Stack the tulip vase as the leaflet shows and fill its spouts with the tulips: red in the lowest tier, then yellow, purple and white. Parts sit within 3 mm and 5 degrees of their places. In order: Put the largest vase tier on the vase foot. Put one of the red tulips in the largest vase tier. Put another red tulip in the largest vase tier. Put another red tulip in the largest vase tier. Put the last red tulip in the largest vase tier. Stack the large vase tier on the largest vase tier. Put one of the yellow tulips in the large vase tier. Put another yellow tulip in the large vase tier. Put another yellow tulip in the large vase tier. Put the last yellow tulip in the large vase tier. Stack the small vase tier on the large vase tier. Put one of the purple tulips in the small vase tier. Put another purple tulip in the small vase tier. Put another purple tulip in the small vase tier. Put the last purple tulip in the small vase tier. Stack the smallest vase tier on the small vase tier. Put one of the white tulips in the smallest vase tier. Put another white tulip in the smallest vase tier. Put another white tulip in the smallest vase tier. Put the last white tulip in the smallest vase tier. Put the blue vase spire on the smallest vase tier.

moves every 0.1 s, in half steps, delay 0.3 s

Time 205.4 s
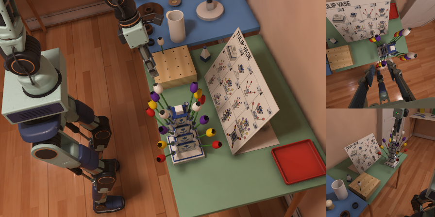C554 R463709454519598488524484404039e368609463

R497548598504490507500
R498552596504490504500
R497556595504490504500
R497556595504490504500
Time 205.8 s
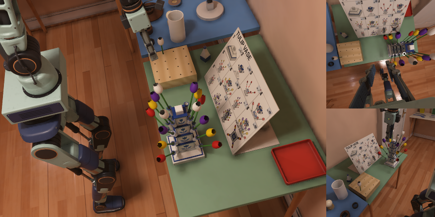C554 R461719478514599491533487406039e373610467

R498556593504490504500
R497556592504490504500e543522545
R495556593506490506500
R497554595506488506500
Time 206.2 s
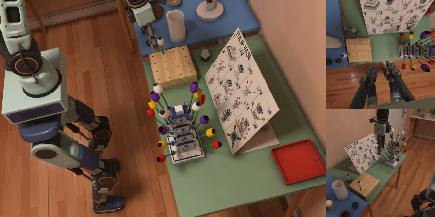C554 R461729496512599494539490409039e383613474

R498556590503488506500
R497558592504490504500
R497558592504490504500
R497560589504490504500
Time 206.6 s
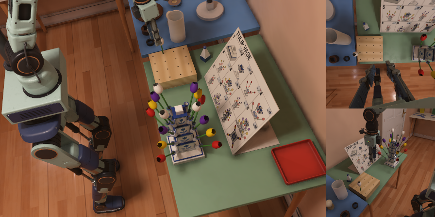C554 R460742517507600497547494412039e393620485

R498564585504490504500
R498564582504490504500
R499558565
R499548545504496501500
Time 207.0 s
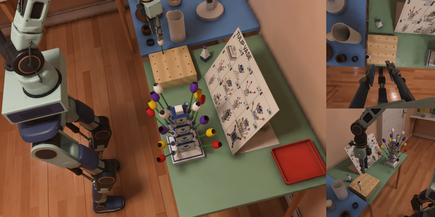C554 R460755536503600499554498416039e403629496

R500528523
R500512508
hold
hold
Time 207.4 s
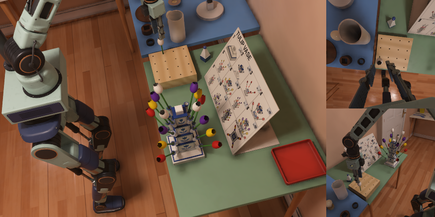C554 R460765546501600501557500418039e408638502

hold
hold
hold
R500516497
R500534497500498500500
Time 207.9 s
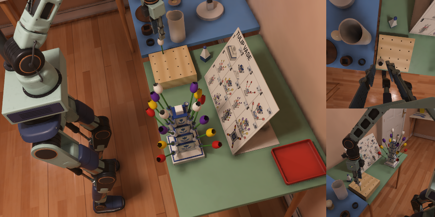C554 R460765547502600502557501418039e408638502

R500550500
R501554501
R500540500
R500516500
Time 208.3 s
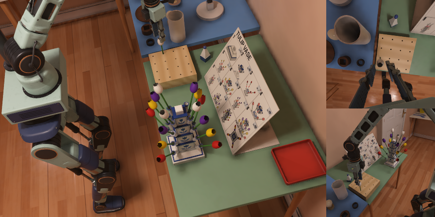C554 R460772546502600502557501418039e410641504

hold
hold
R500500500500500500484
hold
